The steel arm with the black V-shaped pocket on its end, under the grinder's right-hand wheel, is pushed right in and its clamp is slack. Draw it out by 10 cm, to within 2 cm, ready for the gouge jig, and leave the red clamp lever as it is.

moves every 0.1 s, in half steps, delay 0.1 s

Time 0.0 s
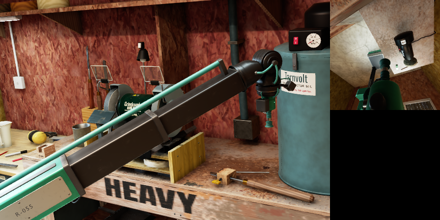C514 R567605575500600500571500429040e544566567

hold
R490502510500500498500
R476506526497500496500
R456510548495502493500
R440514567494504489500
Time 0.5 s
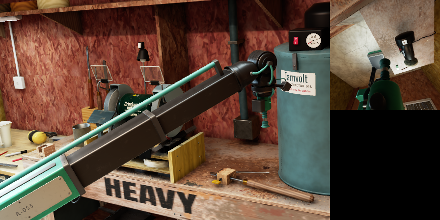C514 R563606578502600499571498429040e541566570

R430518575494502487500
R428518577494502487500
R428518579494502489500
R431518581492504489500
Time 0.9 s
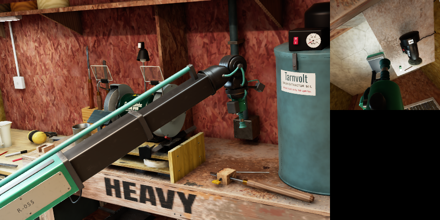C514 R548610595511599494568488428040e524570585

R432520579492504487500
R430520579494502487500
R430520579494502487500
R430520579494502489500
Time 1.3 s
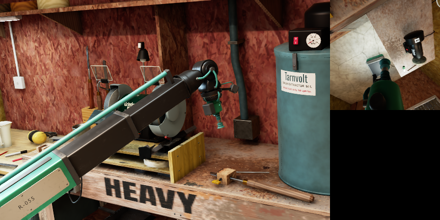C514 R533614612521597488565477428040e506575602

R431522581494502489500
R431522581492504487500
R431522581492504487500
R431522583494502487500
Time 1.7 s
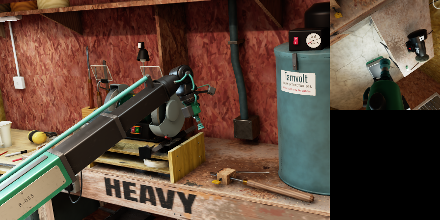C514 R518619629529594482561467428040e488581620

R434522578494502489500
R433524581494502489500
R435524580494502489500
R433524581494502487500
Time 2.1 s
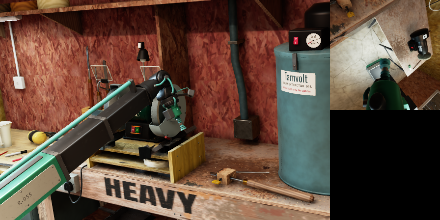C514 R503624647537590477556458429040e472587637

R434524578492504487500
R433526583492504489500
R435526582494502489500
R435526580494502487500
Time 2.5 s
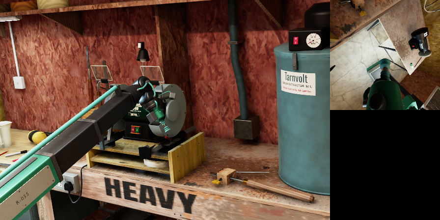C514 R488629664545585471550449430040e456593656

R434526578494502487500
R434526578494502489500
R437528580492502489500
R437528580492504489500
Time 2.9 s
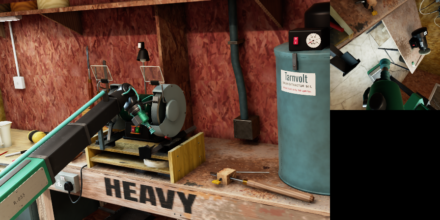C514 R474635682552578466544441432040e440601674

R441526573494504489500
R448524562494502491500
R461518547497500492500
R472514535497500494500
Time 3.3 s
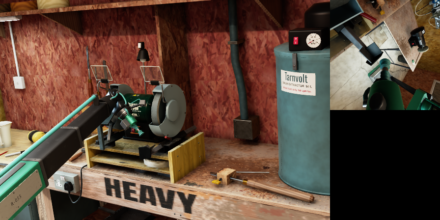C514 R462640697557572461538435434040e427609691

R485508519
R493502507
hold
hold
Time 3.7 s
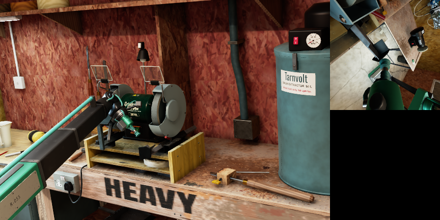C514 R459642700559571460536433435040e422611696

R504504499
R516520499
R530538497
R537546492
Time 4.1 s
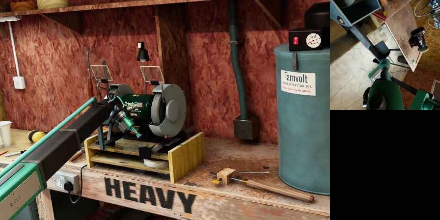C514 R461644700559571460536433435040e424613696

R538548487500500500460
R532540484
R524530486
R516522489
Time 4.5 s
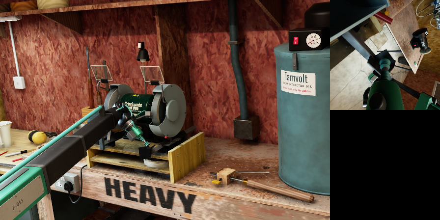C514 R468654697559571460536433435040e430621694

R511514492
R505506495
hold
hold
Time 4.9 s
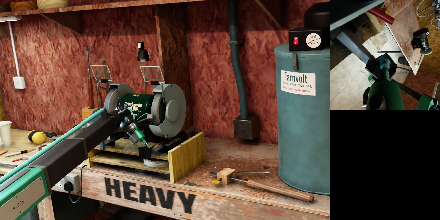C514 R470656696559571461536433435000e432624692

R496502487
R485502472
R474502458
R467500447500500500500
R462500442
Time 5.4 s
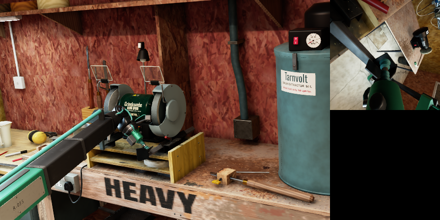C514 R467656692559571461536433435000e429624687

R462500442
R465500447
R473500458
R478500469
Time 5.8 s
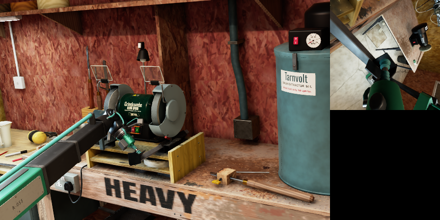C514 R459656680559571461536434435000e422624676

R484500476
R491500485
R497500494
hold
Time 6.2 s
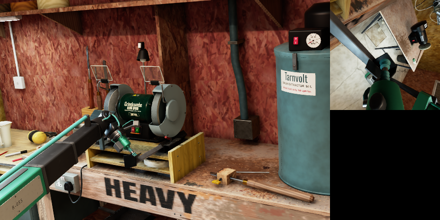C514 R456656675559571461536433435000e419624671

hold
R500500500500500500530
hold
hold
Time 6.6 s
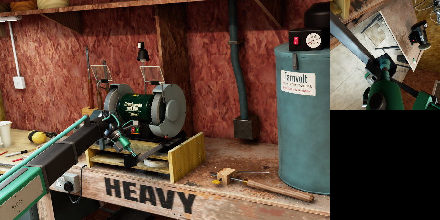C514 R456656675559571461536433435000e419624671

hold
hold
hold
R496494503
R487484508
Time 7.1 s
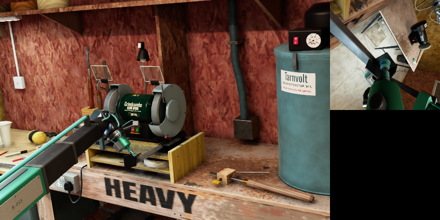C514 R456656675559571461536433435040e419624671

R478470514
R471458519
R469450522
R469444522
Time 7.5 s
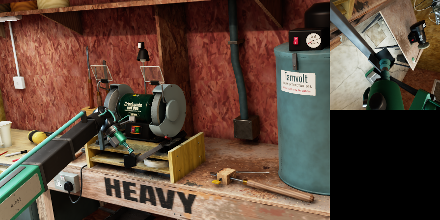C514 R452650678559571461536433435040e415619674

R474450517
R482460511
R489474506
hold
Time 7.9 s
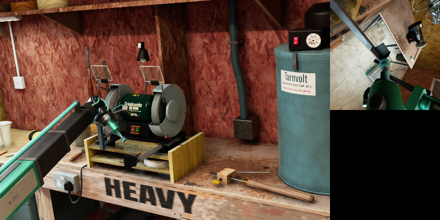C514 R446640682559571461536434435040e410610677

hold
hold
hold
hold
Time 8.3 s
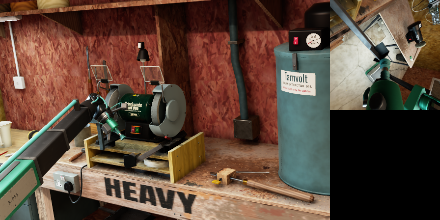C514 R445638682559571461536433435040e410609678

hold
hold
hold
hold
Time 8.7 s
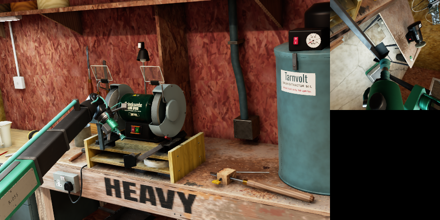C514 R445638682559571461536433435040e410609678

hold
hold
hold
hold
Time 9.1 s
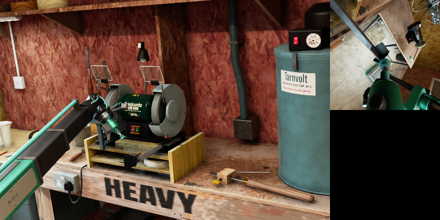C514 R445638682559571461536433435040e410609678

done
